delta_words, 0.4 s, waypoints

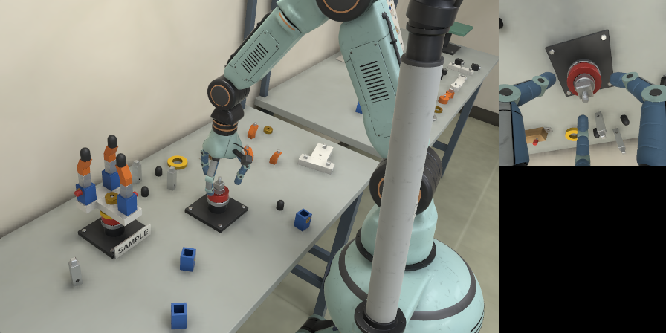R -3 711 955, -2 100 0, -98 -2 -18, 81, tips 0 -48 146, 41 24 146, -43 25 147. Base. Camera 1609, 6 57 82, 99 -11 0

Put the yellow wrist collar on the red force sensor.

R left 78 down 4 away 120 ccw 4 tipright 1 open 1t500499500i501501500m500500500 B500500500
